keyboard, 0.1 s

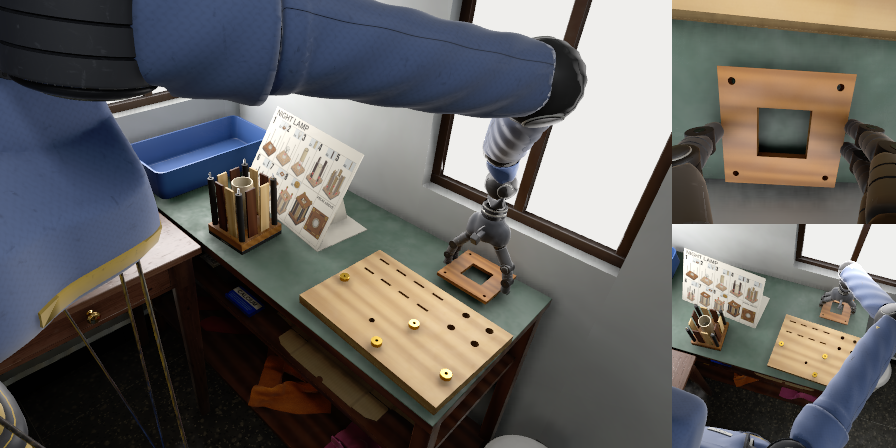R 414 812 1004, 0 100 0, -69 0 72, 144, tips 0 -85 177, 15 82 178, -15 82 178. Camera 1611, 3 56 83, 100 -5 0

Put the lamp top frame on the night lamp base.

> r1 x15
